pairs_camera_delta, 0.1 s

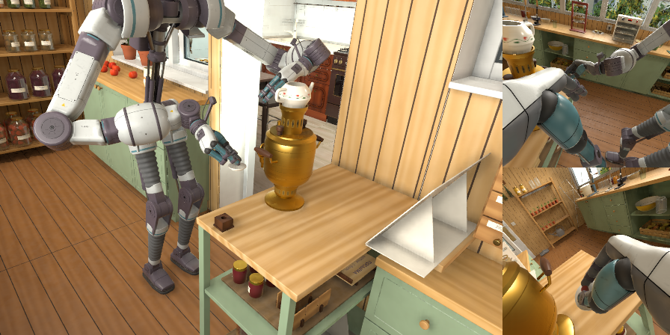R -54 -25 1272, 78 60 16, -14 42 -90, 3, tips 21 39 153, 24 69 155, 9 56 79. L 73 -302 1508, -63 59 51, 32 -40 86, 119, tips 21 14 152, 34 -129 154, 9 -130 154. Base. Camera 708, 5 -90 -43

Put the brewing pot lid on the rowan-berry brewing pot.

R: position x=-1 y=-49 z=-23 rotation rx=+0.1 ry=-1.8 rz=-0.9 grip=-3 thumb thumb_x=+2 thumb_y=+14 thumb_z=-4 index index_x=+2 index_y=-15 index_z=-5 middle middle_x=+0 middle_y=-1 middle_z=+1 | L: position x=+0 y=+0 z=+0 grip=-1 thumb thumb_x=+0 thumb_y=+0 thumb_z=+0 index index_x=+0 index_y=+0 index_z=+0 middle middle_x=+0 middle_y=+0 middle_z=+0 | base forward=+0 left=+0 turn_left=+0.0
